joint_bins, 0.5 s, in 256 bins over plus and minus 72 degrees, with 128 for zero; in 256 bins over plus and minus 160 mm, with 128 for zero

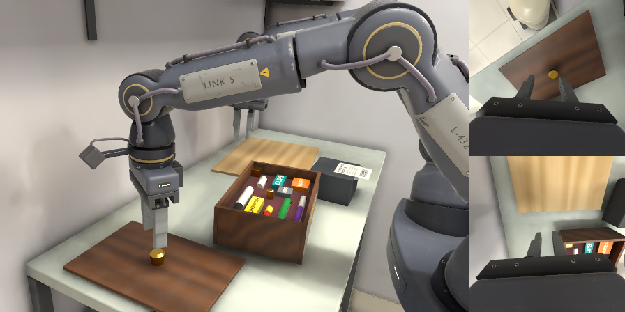R joints -12 38 -2 69 -20 76 108, 566 -170 140, 2 0 -100, -100 4 -2, 21. L joints -9 47 -19 60 -7 74 42, 604 260 89, 0 0 -100, 70 -72 -1, 50. Torso joints 369. Base. Camera 361 716 416, 23 -91 -35, -96 -26 5

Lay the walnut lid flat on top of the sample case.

145 133 125 107 131 137 105 50 126 133 125 130 131 121 145 116 128 128 128 128
